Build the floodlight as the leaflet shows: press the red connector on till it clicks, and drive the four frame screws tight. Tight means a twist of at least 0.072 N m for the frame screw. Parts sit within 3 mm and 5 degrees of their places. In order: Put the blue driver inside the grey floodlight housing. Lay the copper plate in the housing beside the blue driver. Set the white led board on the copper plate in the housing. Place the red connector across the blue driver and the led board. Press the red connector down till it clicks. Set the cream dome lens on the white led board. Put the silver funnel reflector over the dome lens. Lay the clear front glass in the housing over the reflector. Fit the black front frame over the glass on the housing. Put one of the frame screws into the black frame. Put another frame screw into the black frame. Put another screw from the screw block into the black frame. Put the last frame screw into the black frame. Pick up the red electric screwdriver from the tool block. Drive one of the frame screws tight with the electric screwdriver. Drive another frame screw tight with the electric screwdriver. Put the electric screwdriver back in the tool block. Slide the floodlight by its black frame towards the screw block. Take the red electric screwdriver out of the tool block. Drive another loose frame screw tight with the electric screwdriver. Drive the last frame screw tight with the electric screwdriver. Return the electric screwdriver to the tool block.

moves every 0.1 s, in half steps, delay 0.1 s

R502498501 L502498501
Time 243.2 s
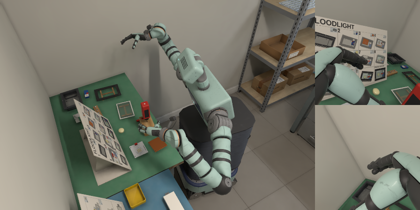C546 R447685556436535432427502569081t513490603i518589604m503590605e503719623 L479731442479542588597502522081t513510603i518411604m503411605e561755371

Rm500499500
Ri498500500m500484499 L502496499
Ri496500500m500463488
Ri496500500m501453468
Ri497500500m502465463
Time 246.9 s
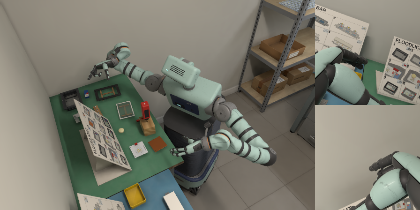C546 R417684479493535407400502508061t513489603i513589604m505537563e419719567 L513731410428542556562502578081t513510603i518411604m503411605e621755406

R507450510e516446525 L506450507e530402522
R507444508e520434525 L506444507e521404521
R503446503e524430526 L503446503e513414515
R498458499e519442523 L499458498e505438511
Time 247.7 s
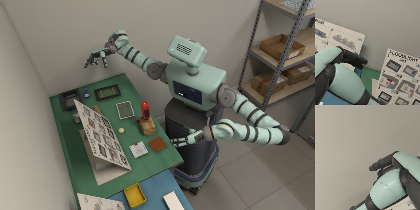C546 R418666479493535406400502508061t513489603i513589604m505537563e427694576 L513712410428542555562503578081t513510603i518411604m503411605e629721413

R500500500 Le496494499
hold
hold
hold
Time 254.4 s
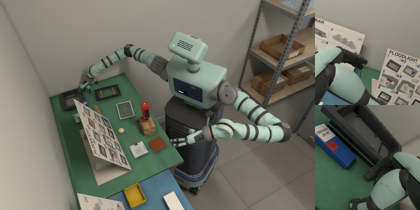C546 R356790568500600500405500468027t513512605i513566605m505537563e442725605 L513712410428542556562502578081t513510603i518411604m503411605e629718414

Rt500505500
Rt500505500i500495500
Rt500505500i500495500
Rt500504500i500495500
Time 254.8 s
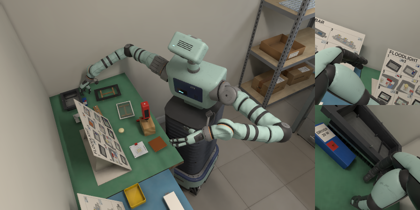C546 R356790568500600500405500468018t513518605i513560605m505537563e442725605 L513712410428542556562502578081t513510603i518411604m503411605e629718414

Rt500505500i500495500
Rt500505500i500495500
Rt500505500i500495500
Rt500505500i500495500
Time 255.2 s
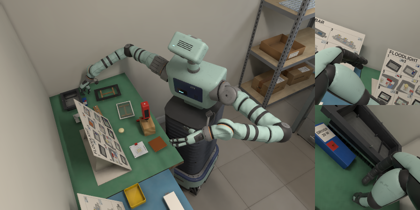C546 R356790568500600500405500468009t513524605i513554605m505537563e442725605 L513712410428542556562502578081t513510603i518411604m503411605e629718414

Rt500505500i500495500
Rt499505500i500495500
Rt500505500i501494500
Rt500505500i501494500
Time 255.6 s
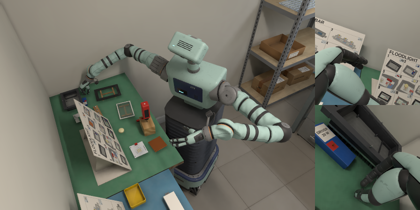C546 R356790568500600500405500468000t513530605i513548606m505537563e442725605 L513712410428542556562502578081t513510603i518411604m503411605e629718414

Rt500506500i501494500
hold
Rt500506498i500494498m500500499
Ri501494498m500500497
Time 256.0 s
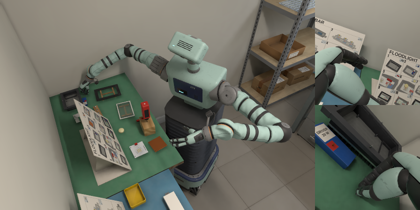C546 R356790568500600500405500468000t513534605i514544606m505537563e442725605 L513712410428542556562502578081t513510603i518411604m503411605e629718414

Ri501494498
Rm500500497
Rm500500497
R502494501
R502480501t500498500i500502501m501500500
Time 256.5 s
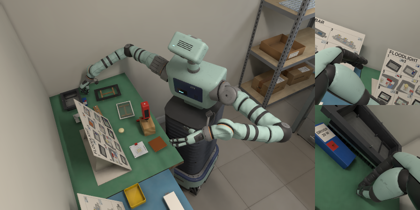C546 R356790568500600500405500468000t512534605i514543605m505537558e442725605 L513712410428542556562502578081t513510603i518411604m503411605e629718414

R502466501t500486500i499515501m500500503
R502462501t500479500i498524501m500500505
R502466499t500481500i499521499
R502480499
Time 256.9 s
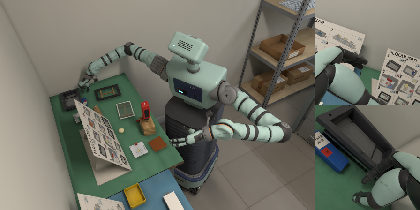C546 R356783568500600500405500468016t512519605i513560607m505537561e442723606 L513712410428542556562502578081t513510603i518411604m503411605e629718414

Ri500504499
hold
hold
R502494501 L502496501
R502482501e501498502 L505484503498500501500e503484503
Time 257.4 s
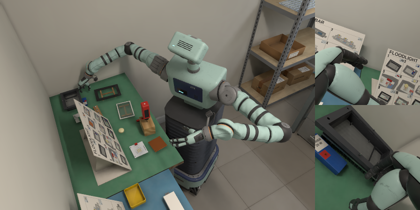C546 R356782568500600500405500468027t512512605i513567605m505537563e442722606 L513712410428542556562502578081t513510603i518411604m503411605e629718414

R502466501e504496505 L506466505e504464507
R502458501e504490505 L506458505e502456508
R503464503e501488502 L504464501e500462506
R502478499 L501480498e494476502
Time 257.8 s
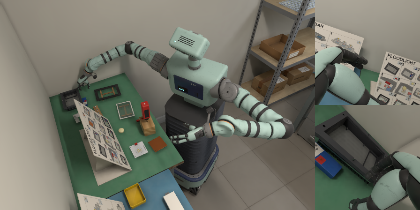C546 R355776568500600500405500468028t512512605i513567605m505537563e443720607 L514706410428542555562503578081t513510603i518411604m503411605e630711415

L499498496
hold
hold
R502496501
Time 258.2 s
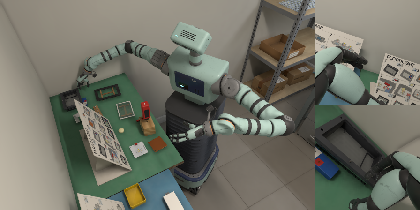C546 R355774568500600500405500468028t512512605i513567605m505537563e443719607 L513705410428542556562503578081t513510603i518411604m503411605e629708415

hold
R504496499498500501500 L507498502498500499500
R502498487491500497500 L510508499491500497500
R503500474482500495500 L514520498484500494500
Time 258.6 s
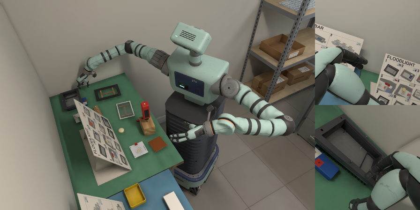C546 R356774568500600500405500468028t512512605i513567605m505537563e443719607 L513705410428543555562503578081t513510603i518411604m503411605e630708416

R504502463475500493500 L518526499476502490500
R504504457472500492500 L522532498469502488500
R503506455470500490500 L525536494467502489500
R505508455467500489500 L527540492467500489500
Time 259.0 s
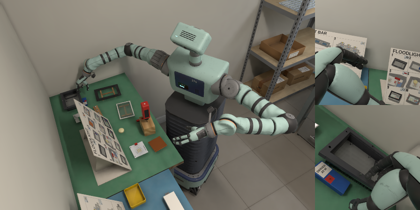C546 R356776558507598480405500468028t512512605i513567605m505537563e441726604 L518713409433559545564514576081t513510603i518411604m503411605e634706419

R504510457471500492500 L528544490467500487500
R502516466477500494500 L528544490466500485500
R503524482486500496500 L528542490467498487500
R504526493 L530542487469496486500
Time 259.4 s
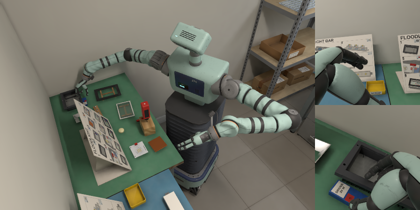C546 R356779550513592462405500468028t512512605i513567605m505537563e441732601 L523722406439573530565526571081t513510603i518411604m503411605e638704422

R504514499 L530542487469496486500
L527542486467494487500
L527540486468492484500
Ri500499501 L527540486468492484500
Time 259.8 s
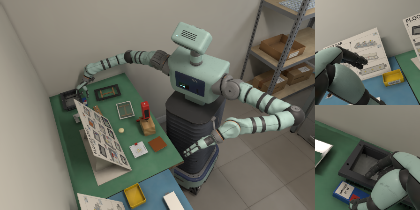C546 R357781549512591459405498468028t512512605i513568605m505537563e441735600 L530732402446583508566537566081t513510603i518411604m503411605e641703425

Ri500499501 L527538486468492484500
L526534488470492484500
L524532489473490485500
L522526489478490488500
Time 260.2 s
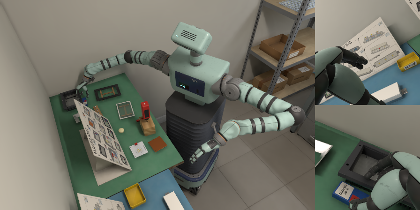C546 R357781549512591459405498468028t512512605i513567605m505537563e441735600 L536742398456588485567544560081t513510603i518411604m503411605e644706428

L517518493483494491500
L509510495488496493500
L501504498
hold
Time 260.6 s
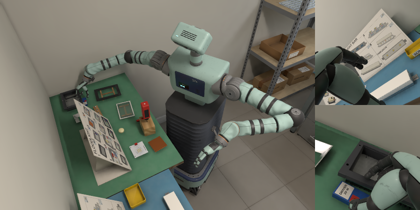C546 R357781549512591459405498468028t512511605i513567605m505537563e441735600 L541747396463588470567548557081t513510603i518411604m503411605e646711429

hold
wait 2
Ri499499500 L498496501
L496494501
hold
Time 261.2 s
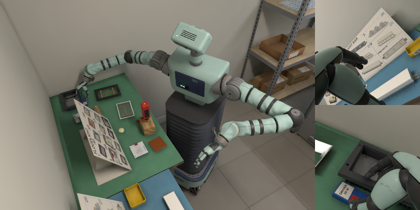C546 R357781549512591459405498468028t512511605i513567605m505537563e441735600 L541747395464588469567547557081t513510603i518411604m503411605e646711429

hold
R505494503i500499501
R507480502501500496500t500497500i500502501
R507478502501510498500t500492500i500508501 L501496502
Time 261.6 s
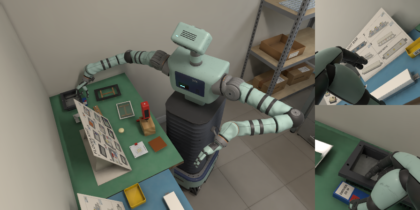C546 R357780549512591460405499468028t512511605i512568605m505537563e441734601 L540747395464588470567547557081t513510603i518411604m503411605e645711429

R507484504503518497500t500487500i500514500
R507490504503526497500t501484500i501516499
R509494502503532497500t501485498i501513497e502464514
R508496500506534498500e501466510
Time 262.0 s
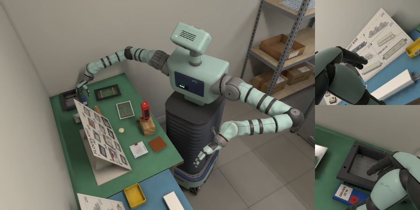C546 R358778549509591460402501481048t512499605i512581606m505537563e442728604 L540746396464588469567547557081t513510603i518411604m503411605e646711429

R506496500506534498500t500496499i500504499
R506496500503536497500
R506498500503536497500
R506496500503536497500
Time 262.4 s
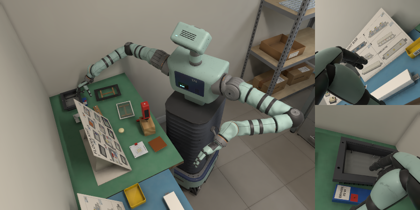C546 R359777549500592462400503508061t513490603i513589604m505537563e442722606 L540746396464588470567547557081t513510603i518411604m503411605e646711429

R506494500504536499500
R506496500506536498500
R506496500505536496500
R506496500503536497500
